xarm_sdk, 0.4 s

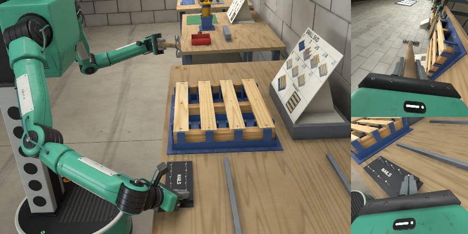R 608 -617 30, 63 62 -47, 71 -71 0, 2. L 509 374 223, 41 -89 21, 8 -20 -98, 32. Base. Camera 647 -1528 749, -5 89 -45, 100 2 -6
right.set_servo_cartesian([608.3, -617.0, 30.5, 179.7, -62.1, 45.3])
right.set_gripper_position(13)
left.set_servo_cartesian([508.6, 374.4, 223.1, -77.7, -0.7, -155.5])
left.set_gripper_position(247)
base.move(0.0, 0.0, 0.0)

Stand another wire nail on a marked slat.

right.set_servo_cartesian([608.2, -616.5, 41.4, 179.0, -61.9, 45.9])
right.set_gripper_position(36)
left.set_servo_cartesian([508.5, 374.4, 224.6, -76.1, -0.7, -155.4])
left.set_gripper_position(171)
base.move(-0.1, 0.0, 0.0)
